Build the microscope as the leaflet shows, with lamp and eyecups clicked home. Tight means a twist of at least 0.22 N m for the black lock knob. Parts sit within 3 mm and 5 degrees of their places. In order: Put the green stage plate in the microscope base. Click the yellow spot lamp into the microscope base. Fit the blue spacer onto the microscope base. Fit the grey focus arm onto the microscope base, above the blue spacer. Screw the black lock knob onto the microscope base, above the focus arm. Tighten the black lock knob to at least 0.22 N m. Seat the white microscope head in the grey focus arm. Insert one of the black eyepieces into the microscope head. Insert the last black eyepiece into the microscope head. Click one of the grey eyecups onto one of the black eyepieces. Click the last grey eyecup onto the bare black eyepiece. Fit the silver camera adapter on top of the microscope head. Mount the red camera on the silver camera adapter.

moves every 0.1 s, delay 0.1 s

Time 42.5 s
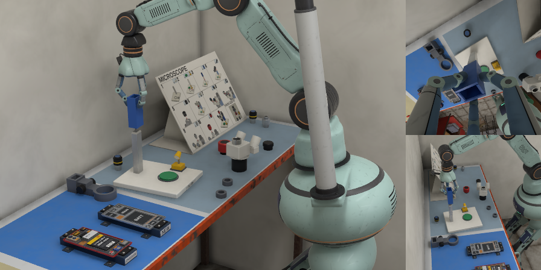C522 R447668743500600498600500508028t500479647i517510646m478514647e523580710

R500501500
hold
hold
hold
R501501500500499500500
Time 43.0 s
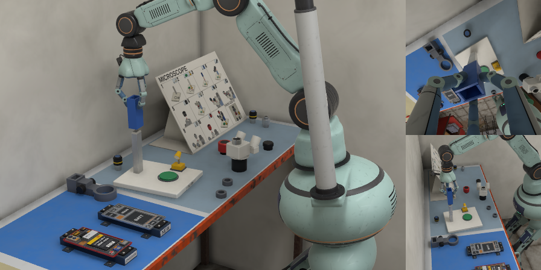C522 R447669743500600498600500508028t500479647i517510646m477513647e523580710

R502503501500498501500
R502504501499497502500
R501504501
R500504500
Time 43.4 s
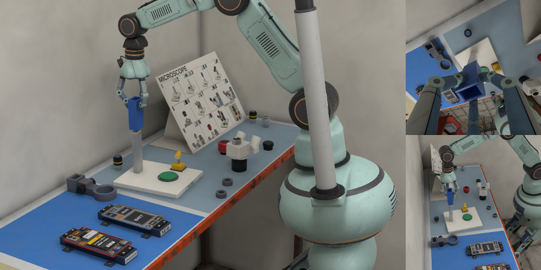C522 R448670743498600497599502511028t500479647i517510646m477513647e523579710

R500505499
R500505499
R500504500
R500504500t499514494i487492494m517487491
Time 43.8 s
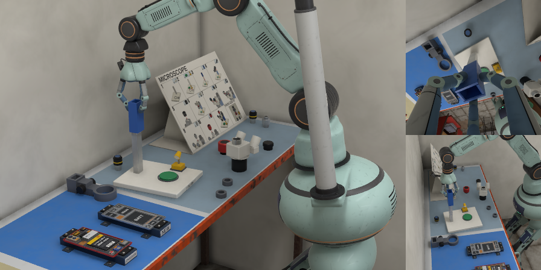C522 R448672743498600497599502511028t500479647i517510646m477513647e523580711

R500505500
R500505500
R500505500
R500505500
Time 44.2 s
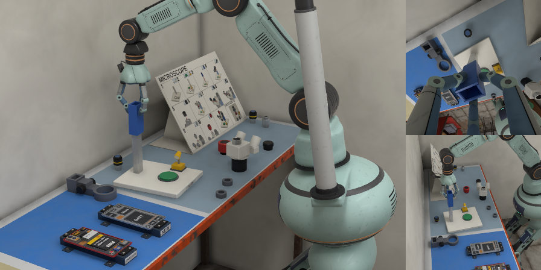C522 R447675743498600497599502511028t500479647i517510646m478513647e522580711

hold
hold
hold
R500507500
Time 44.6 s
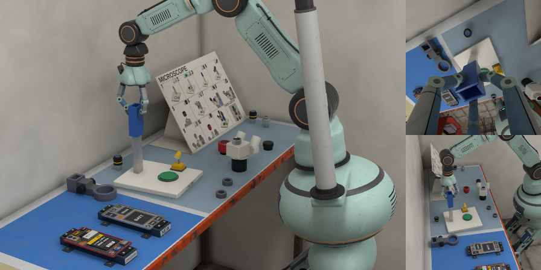C522 R447675743498600497599502511028t500479647i517510646m478513647e522581711

R500516500
R500525500
R500531500
R501534500t499514493i488492494
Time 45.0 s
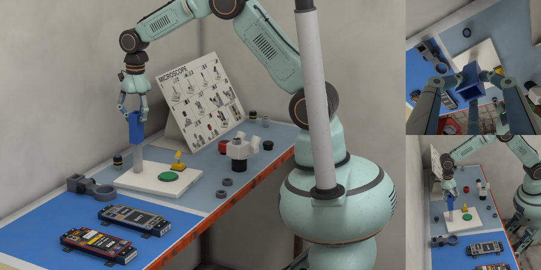C522 R447685743498600497599502511028t500479647i517510646m478513647e519583712

R501535500
R501536500t499515493i489493494m518487490
R501534500
R501529501
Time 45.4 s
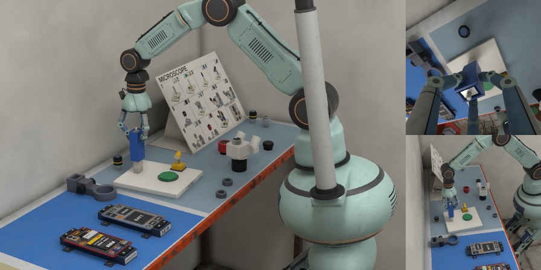C522 R447701743498600497599502511028t500478647i517509646m478513646e514589715

R501523501
R501516500
R501510500
Rt499515493i490494495m517488491
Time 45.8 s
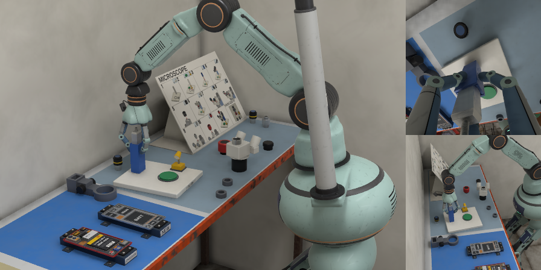C522 R447708743498600497599502511028t500478647i517509646m478512646e511592716

R501501501t499515493
Rt499515493
Rt499515493
R500500500t499515493
Rt499515494
Rt499515493
Rt499515493
Rt499513495i491495496m515490493
Rt500506498i496498498m506496497
R501500500t500499500i501500500m499500500
Rt500497500i502501500m498501500
R501501500t500496500i504502500m496502500
Rt500487499i513508500m489507500
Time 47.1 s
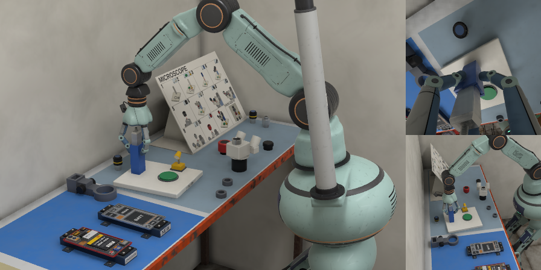C522 R448708743498600497599502511033t500475647i518510646m476514646e511592716

Rt500486499m492505500
Rt500492499m497502500
Rt500499500i504503501
hold
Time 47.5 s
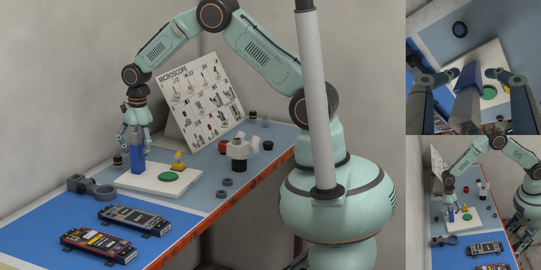C522 R448708743498600497599502511056t500463646i531518646m469518647e511592716

hold
hold
R500490500
R500479500500499500500t500494500i505503500m494503500
R501473500500498500500t500482500i515509500m484509500
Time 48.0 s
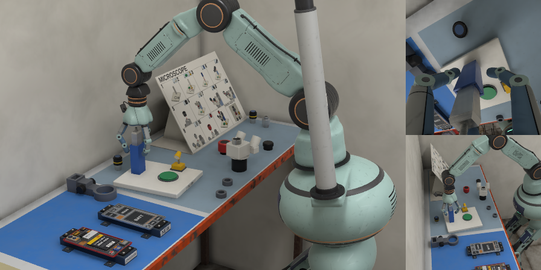C522 R448705743498600497599502511056t500463646i532518647m469518647e513590715

R500473500501496501500t500475500i522513500m477513500
R499472499501491502500
R498474497501486503500
R495477495502484503500i504502499
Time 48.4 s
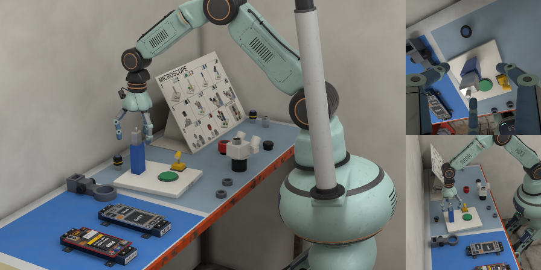C522 R447693743496600498597504522105t500439647i552530647m447530647e518584713

R493480494502483503500m499501500
R492483493502482503500
R491487492503481504500
R489491491503481504500
